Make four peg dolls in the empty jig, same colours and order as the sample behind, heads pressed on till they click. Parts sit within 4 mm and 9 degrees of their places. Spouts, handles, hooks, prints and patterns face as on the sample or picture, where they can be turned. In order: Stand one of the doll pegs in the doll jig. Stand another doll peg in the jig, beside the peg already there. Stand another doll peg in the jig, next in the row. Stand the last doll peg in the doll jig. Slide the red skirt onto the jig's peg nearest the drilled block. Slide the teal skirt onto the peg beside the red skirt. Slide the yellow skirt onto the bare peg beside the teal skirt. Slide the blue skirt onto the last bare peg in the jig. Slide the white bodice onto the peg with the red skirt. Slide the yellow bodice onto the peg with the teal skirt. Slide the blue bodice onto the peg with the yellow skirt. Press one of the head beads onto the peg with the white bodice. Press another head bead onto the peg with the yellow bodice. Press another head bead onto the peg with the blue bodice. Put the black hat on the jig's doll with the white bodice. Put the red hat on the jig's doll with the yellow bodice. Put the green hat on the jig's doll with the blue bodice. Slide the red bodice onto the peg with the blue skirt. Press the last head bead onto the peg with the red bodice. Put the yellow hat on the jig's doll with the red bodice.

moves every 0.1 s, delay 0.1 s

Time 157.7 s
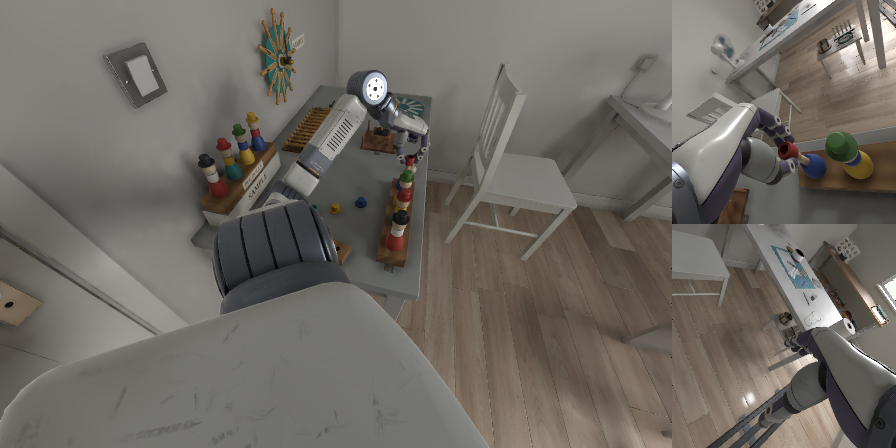C548 R630550296500600500594500533096t515488623i521606624m504606625r487607622l472604602e600524206 L551600399515599502402515488019t515472624i524439626m506437625r490457555l478458551e470603354 E571548

L500520500
L500520500
L500517500
L500512500
L500507500t503482495
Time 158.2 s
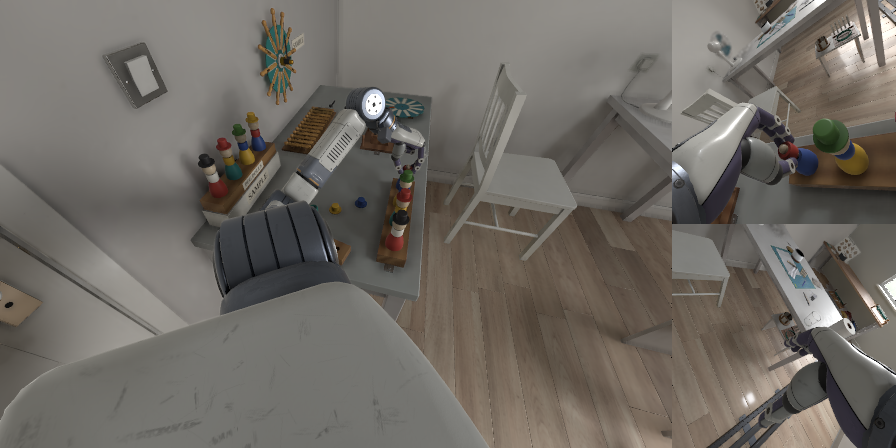C548 R630550296500600500594500533096t515488623i521606624m504606625r487607622l472604602e600524206 L551609399515599502402515488019t515472624i524439626m506437625r490457555l478458551e469607351 E571548

hold
L500501500
hold
hold
L500499500t501491498i499505499m500504499
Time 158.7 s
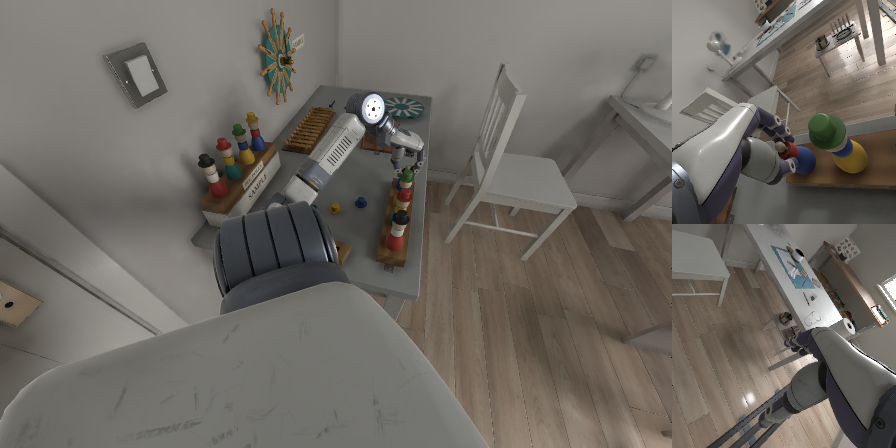C548 R630550296500600500594500533096t515488623i521606624m504606625r487607622l472604602e600524206 L551610399515599502402515488019t515472624i524439626m506437625r490457555l478458551e469608350 E571548

L500497500t499500500i500501500m500501500
L500493500500498500500t500502500i500498500m500498500
L500487500500495501500t500504500i500496500m500496500
L501478502500490502500t501509499i501486499m500489499r500501502l500501501
L503473506499486504500t500511500i499485499m500487500r500504504l501503503
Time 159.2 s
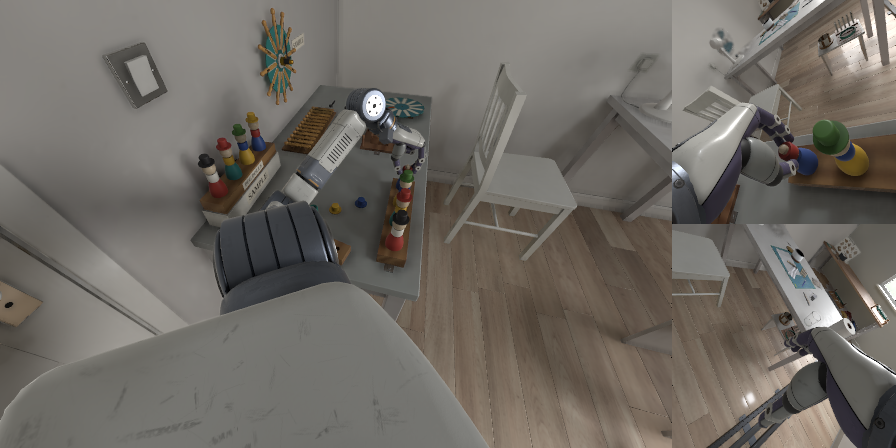C548 R630550296500600500594500533096t515488623i521606624m504606625r487607622l472604602e600524206 L551607399515599502402515484026t515476624i524436626m507434625r490457556l478458551e469607351 E571548

L510478520499483504500t500506500i499489499m500491500r500501505l500501504
L517491535499482504500i499496500r500501503l500501503
L522508546499482504500t500499500r500500506l501501506
L523520548498483504500i500501500
L522528545498483503500i500501500r500501505
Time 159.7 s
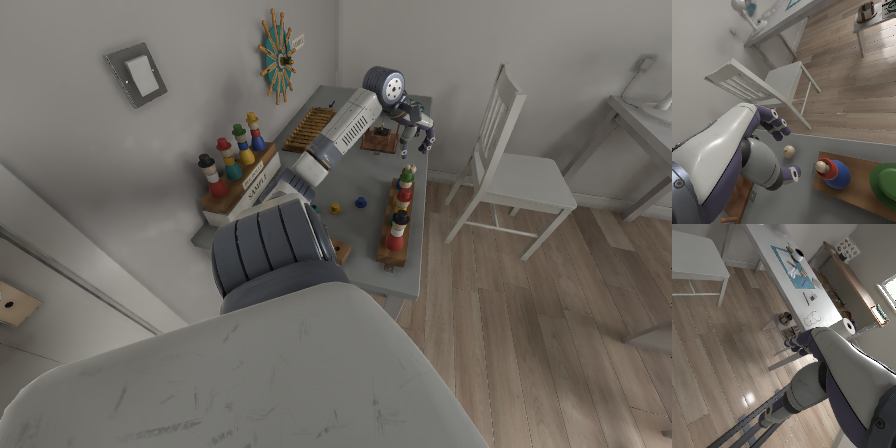C548 R630550296500600500594500533096t515488623i521606624m504606625r487607622l472604602e600524206 L558604414506600503411507455045t515483624i524423625m507423625r490460564l479461558e476596360 E571548

L519531541499483503500r500500502
L516532532499483503500
L511530523499483503500
L507524512499486502500
L503517505499490502500
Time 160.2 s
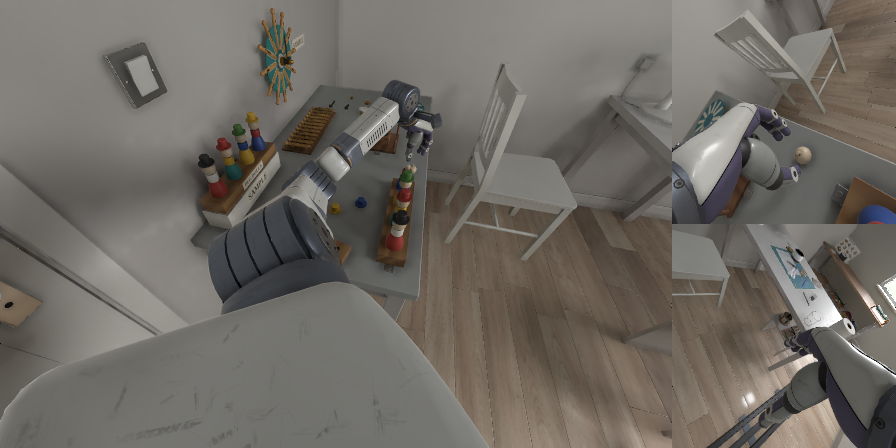C548 R630551296500600500594500533096t515488623i521606624m504606625r487607622l472604602e600524206 L564617428501600500426501433044t515483624i524424625m507423625r490460566l479461559e487595361 E571548

L501509501
hold
hold
hold
hold
L501500500e493492505
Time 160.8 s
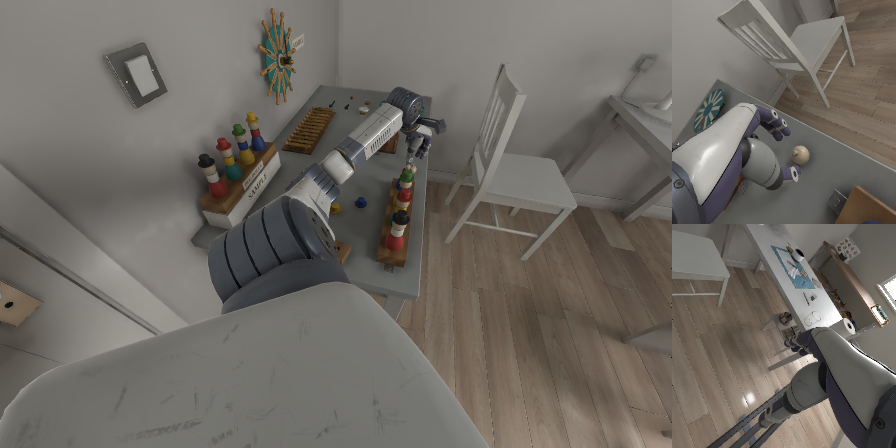C548 R630550296500600500594500533096t515488623i521606624m504606625r487607622l472604602e600524206 L565619429500600500428500430044t515483624i524424625m507423625r490460566l479461559e488596361 E571548

Le485482510
Le480473513
Le481471512
Le484472510
Le487473509
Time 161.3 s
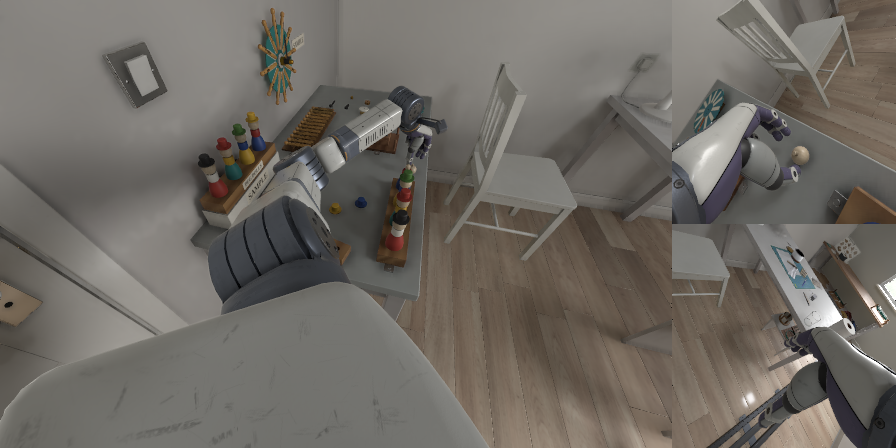C548 R630550296500600500594500533096t515488623i521606624m504606625r487607622l472604602e600524206 L565619429499600500428500430044t515483624i524424625m507423625r490460566l479461559e482587365 E571548

Le489473508
Le491474507
Le493476506
hold
hold
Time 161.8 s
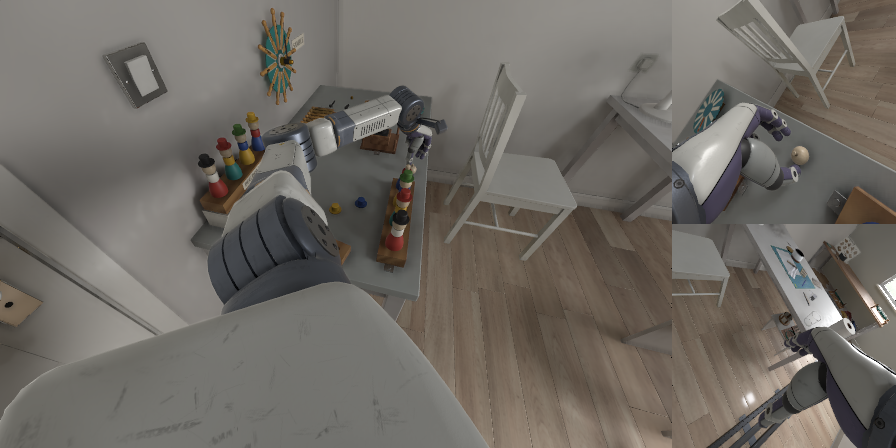C548 R630550296500600500594500533096t515488623i521606624m504606625r487607622l472604602e600524207 L565619429500600500428500430044t515483624i524424625m507423625r490460566l479461559e477574369 E571548

L500500500
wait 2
L500509500t500498500i500502500m500502500
L500517500t500495500i500505500m500505500
L500523499
L499520500t500496500i500505500m500505500
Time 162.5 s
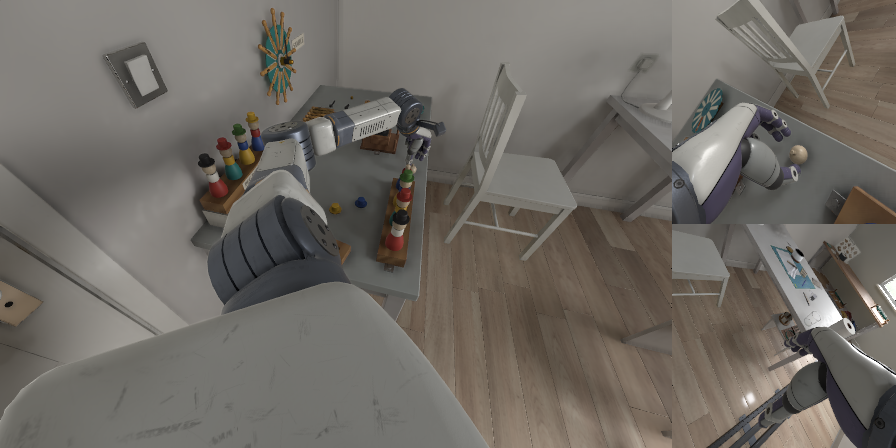C548 R630550296500600500594500533096t515488623i521606624m504606625r487607622l472604602e600523207 L565622429500600500428500430041t515481624i524426625m507425625r490460566l479461559e477575369 E571548

L499515500t500496500i500505500m500505500
L500509500t500496500i500505500m500505500
Lt500496500i500505500m500505500
Lt500496500i500505500m500505500
L500501500t500501500i500500501m500505500
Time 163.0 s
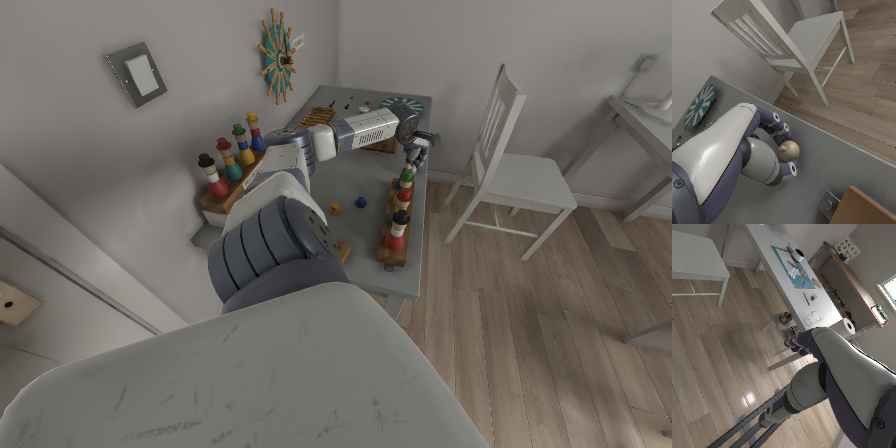C548 R630550296500600500594500533096t515488623i521606624m504606625r487607622l472604602e600523207 L565628429500600500428500430027t515475624i524433625m507433625r490460566l479461559e477577368 E571548

Lt500497499i500501499m500501499
Lt501488497i499505498m499504498r500500498l500499499
L500500500t502479495i499509497m499507497r500500497l500500497
L500496500500502499500t501484496i499507498m500506498l501500497
L499491499500505499500r500500497l501500497
